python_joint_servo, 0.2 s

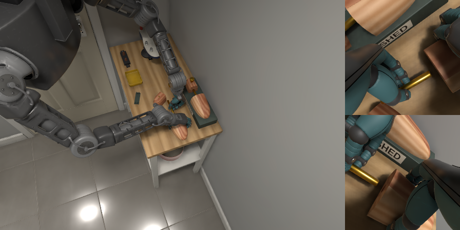R joints 23 4 -51 67 11 -43 16, 515 50 21, 0 0 -100, 84 55 0, 79, tips 15 0 124, 21 94 125, 3 94 126, -13 91 122. L joints 49 33 -88 78 56 -65 88, 459 145 30, -47 -31 -83, -68 -47 56, 7, tips 15 -34 124, 23 -55 125, 6 -56 125, -10 -43 56. Torso joints 631. Base. Camera 558 -513 1108, -7 49 -87, 98 21 4
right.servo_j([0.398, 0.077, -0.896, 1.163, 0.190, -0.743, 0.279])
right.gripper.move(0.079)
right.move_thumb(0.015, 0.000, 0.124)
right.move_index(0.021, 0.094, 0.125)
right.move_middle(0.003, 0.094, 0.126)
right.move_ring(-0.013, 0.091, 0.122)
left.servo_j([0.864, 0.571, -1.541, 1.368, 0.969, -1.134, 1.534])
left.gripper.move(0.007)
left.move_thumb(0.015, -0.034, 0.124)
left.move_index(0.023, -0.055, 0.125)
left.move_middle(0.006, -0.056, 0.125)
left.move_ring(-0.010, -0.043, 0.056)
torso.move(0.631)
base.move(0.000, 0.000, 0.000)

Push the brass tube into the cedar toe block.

right.servo_j([0.399, 0.077, -0.896, 1.164, 0.190, -0.744, 0.279])
right.gripper.move(0.064)
right.move_thumb(0.016, 0.032, 0.122)
right.move_index(0.020, 0.075, 0.126)
right.move_middle(0.004, 0.084, 0.126)
right.move_ring(-0.012, 0.087, 0.122)
left.servo_j([0.865, 0.557, -1.539, 1.356, 0.968, -1.137, 1.535])
left.gripper.move(0.000)
left.move_thumb(0.016, -0.048, 0.120)
left.move_index(0.022, -0.048, 0.123)
left.move_middle(0.005, -0.049, 0.122)
left.move_ring(-0.010, -0.042, 0.056)
